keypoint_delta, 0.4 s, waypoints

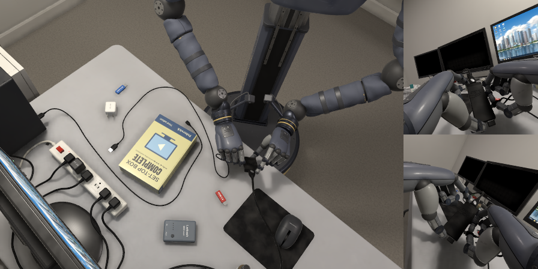R 186 981 431, 26 84 -48, 13 -52 -84, 1, tips 17 34 107, 20 54 108, 7 45 63, -10 43 56, -22 42 51. L 236 957 423, -60 61 -52, 4 67 74, 61, tips 15 5 124, 15 -97 125, 7 -45 63, -10 -43 56, -22 -42 51. Base. Camera 1028, 6 88 48, 100 -7 0

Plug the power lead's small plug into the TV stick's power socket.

R501500500500497496499502504t502511494i501490494m500500500r499499500l501499500 L500500500498489489500510512t502467500i502533500m500501500r500500500l500500500 B500500500
